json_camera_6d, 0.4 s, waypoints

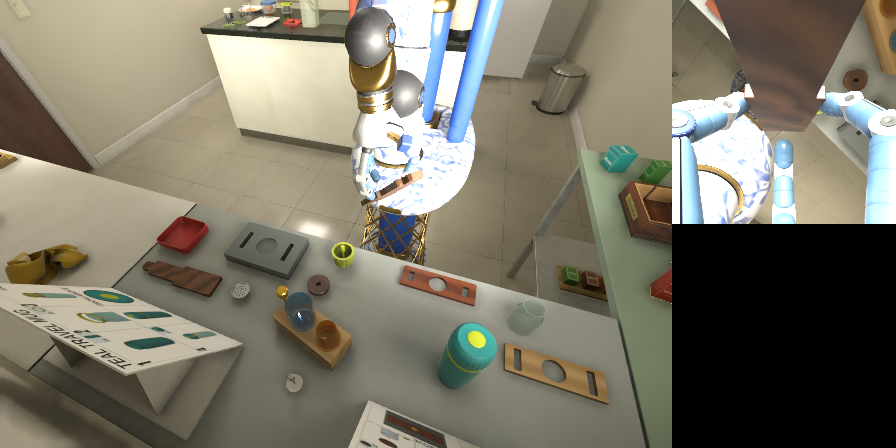R 93 -83 603, 17 77 62, -98 4 22, 55, tips 0 -40 147, 35 22 147, -23 13 144. Base. Camera 679, -5 -68 -73
{"arm": {"position": [0.093, -0.083, 0.603], "rotation": [-0.138, 0.642, -0.754, -0.976, 0.043, 0.215], "gripper": 0.055, "thumb": [0.000, -0.040, 0.147], "index": [0.035, 0.022, 0.147], "middle": [-0.023, 0.013, 0.144]}, "base": [0.000, 0.000, 0.000]}

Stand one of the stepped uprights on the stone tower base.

{"arm": {"position": [0.057, -0.115, 0.622], "rotation": [0.256, 0.500, -0.828, -0.917, 0.395, -0.045], "gripper": 0.040, "thumb": [0.000, -0.030, 0.144], "index": [0.025, 0.008, 0.143], "middle": [-0.023, 0.013, 0.144]}, "base": [0.000, 0.000, 0.000]}
